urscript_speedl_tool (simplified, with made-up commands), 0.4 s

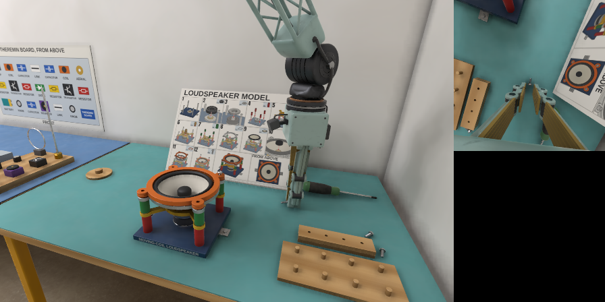R 187 351 579, 0 100 0, 9 0 100, 22. Camera 375, 1 36 93, 100 -2 0

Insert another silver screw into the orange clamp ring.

speedl(in_tool([0.000, 0.000, 0.002, 0.00, 0.01, 0.00]), a=5)
rq_move(255)
